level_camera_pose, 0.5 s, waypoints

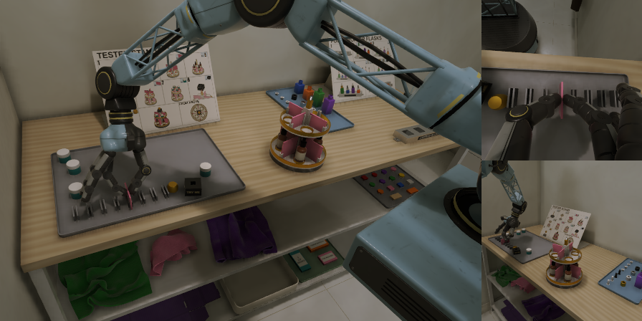R -245 628 674, 11 89 -43, -90 -9 -42, 0, tips 0 -12 175, 30 105 171, 0 10 177, -30 106 171. Camera 684, 6 60 80, 99 -10 0
R439657419511589457410491458000t500500500i500500500m500500500r500500500

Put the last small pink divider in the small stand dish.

R450642427506589456406491468000t500510496i500492504m500484492r500491504
